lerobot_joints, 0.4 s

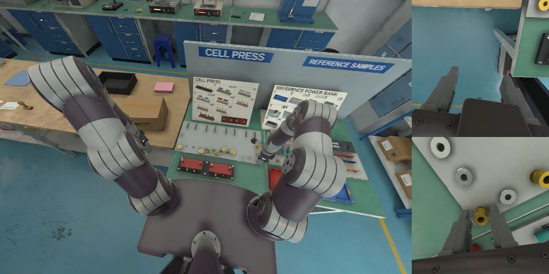R joints 13 34 43 93 -1 10 99, 386 -262 852, 0 0 -100, 94 -34 0, 31. L joints 43 24 8 129 0 18 -52, 281 392 992, 1 0 -100, -16 -99 -1, 67. Torso joints 779. Base. Camera 10 12 1640, 52 9 -85, 16 -99 0
{"right_j1.pos": 12.5, "right_j2.pos": 33.7, "right_j3.pos": 43.2, "right_j4.pos": 93.0, "right_j5.pos": -1.2, "right_j6.pos": 9.9, "right_j7.pos": 98.6, "right_grip.pos": 32, "left_j1.pos": 42.8, "left_j2.pos": 24.2, "left_j3.pos": 8.3, "left_j4.pos": 129.2, "left_j5.pos": 0.2, "left_j6.pos": 17.7, "left_j7.pos": -52.3, "left_grip.pos": 71, "t1.pos": 778.8, "forward.pos": 0.0, "left.pos": 0.0, "turn_left.pos": 0.0}

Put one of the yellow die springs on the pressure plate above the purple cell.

{"right_j1.pos": 12.5, "right_j2.pos": 33.8, "right_j3.pos": 43.1, "right_j4.pos": 93.0, "right_j5.pos": -1.4, "right_j6.pos": 10.0, "right_j7.pos": 98.9, "right_grip.pos": 13, "left_j1.pos": 42.8, "left_j2.pos": 24.2, "left_j3.pos": 8.3, "left_j4.pos": 129.2, "left_j5.pos": 0.2, "left_j6.pos": 17.7, "left_j7.pos": -52.3, "left_grip.pos": 71, "t1.pos": 778.8, "forward.pos": -0.1, "left.pos": 0.1, "turn_left.pos": 0.0}
